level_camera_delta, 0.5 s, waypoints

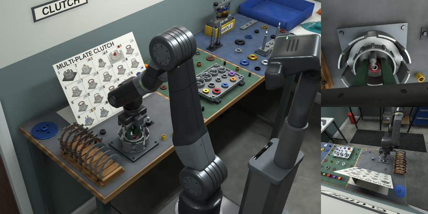R -84 1031 1127, 0 100 0, 67 0 74, 22. Base. Camera 1945, 1 62 79, 100 -2 0

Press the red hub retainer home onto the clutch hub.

R498500502500501500515 B500500500
